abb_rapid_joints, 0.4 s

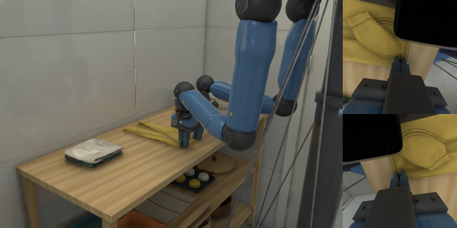R joints -23 -3 111 5 -103 -65, 392 -58 17, 4 12 -99, 100 -1 4, 7. L joints -25 -2 110 6 -102 -63, 392 44 17, 4 -13 -99, -100 0 -4, 7. Torso joints 658. Base. Camera -241 1050 526, 54 -78 -31, -82 -58 2
T_ROB_R: MoveAbsJ [-23.4,-3.1,110.6,5.5,-102.6,-64.8], vmax, fine, tool0;
T_ROB_R: g_MoveTo 7.1;
T_ROB_L: MoveAbsJ [-25.3,-2.4,109.7,5.7,-102.1,-63.4], vmax, fine, tool0;
T_ROB_L: g_MoveTo 6.8;
Set_torso [658.0];
Set_base [0.0,0.0,0.0];

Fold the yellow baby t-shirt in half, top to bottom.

T_ROB_R: MoveAbsJ [-23.2,-3.6,112.8,5.8,-103.3,-65.4], vmax, fine, tool0;
T_ROB_L: MoveAbsJ [-25.1,-2.9,111.9,5.8,-103.1,-63.5], vmax, fine, tool0;
T_ROB_L: g_MoveTo 7.4;
Set_base [0.0,-0.1,0.0];
